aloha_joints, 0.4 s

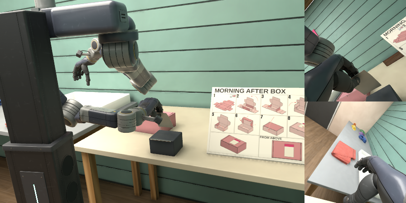R joints -5 63 -47 79 54 -71 -4, 498 178 320, 8 21 -97, 39 89 23, 83, tips 15 -2 125, 21 95 125, 4 96 125, -13 95 122, -27 97 106. L joints -53 37 -63 67 -54 -96 93, 315 -267 192, 75 -17 -64, -63 15 -77, 0, tips 15 -42 123, 21 -53 124, 4 -54 124, -12 -51 121, -28 -52 109. Torso joints 641. Base. Camera -740 -520 532, 94 25 -25, 23 -97 -8
[-0.933, 0.649, -1.096, 1.175, -0.947, -1.667, 1.627, 0.00, 0.015, -0.042, 0.123, 0.021, -0.053, 0.124, 0.004, -0.054, 0.124, -0.012, -0.051, 0.121, -0.028, -0.052, 0.109, -0.088, 1.097, -0.820, 1.377, 0.935, -1.231, -0.076, 0.86, 0.015, -0.002, 0.125, 0.021, 0.095, 0.125, 0.004, 0.096, 0.125, -0.013, 0.095, 0.122, -0.027, 0.097, 0.106, 0.641, 0.000, 0.000, 0.000]

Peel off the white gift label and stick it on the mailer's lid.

[-0.920, 0.646, -1.098, 1.183, -0.950, -1.660, 1.622, 0.00, 0.016, -0.045, 0.122, 0.020, -0.048, 0.122, 0.004, -0.051, 0.123, -0.012, -0.050, 0.121, -0.028, -0.052, 0.109, 0.071, 1.111, -0.795, 1.373, 0.964, -1.363, -0.076, 0.76, 0.015, 0.001, 0.124, 0.021, 0.091, 0.125, 0.004, 0.091, 0.125, -0.013, 0.090, 0.122, -0.027, 0.092, 0.108, 0.639, 0.000, 0.000, 0.000]
